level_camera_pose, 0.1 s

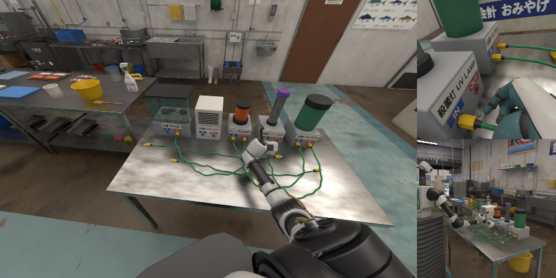R 360 611 593, 9 68 72, 99 -1 -11, 21, tips 15 22 124, 15 72 125, 6 44 71, -10 40 62, -22 39 56. Base. Head -24 42. Camera 659, 1 69 72, 100 -1 0
R590653398509568572599499489021t500500500i500500500m500500500r500500500l500500500 B500500500 E500500

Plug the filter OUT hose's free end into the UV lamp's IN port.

R587647395503568573600499497022t500499500i500501500m500500502r500500502l500500501
